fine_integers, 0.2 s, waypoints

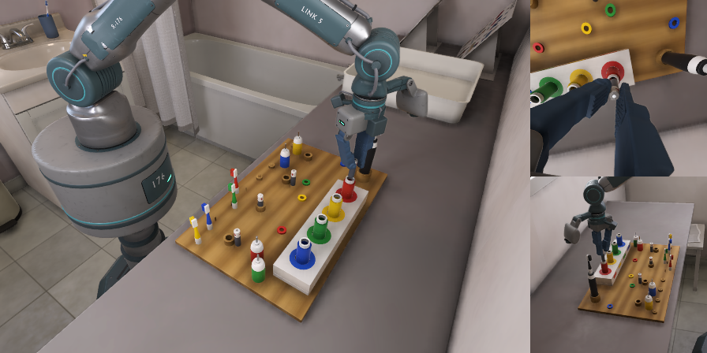R 705 18 160, 3 4 -100, 73 68 5, 12. Camera 666 -603 616, -21 73 -65, 96 28 0
70500,1796,15992,12550,28652,829,1248

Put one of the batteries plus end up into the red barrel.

70508,1602,15346,12553,28652,833,1
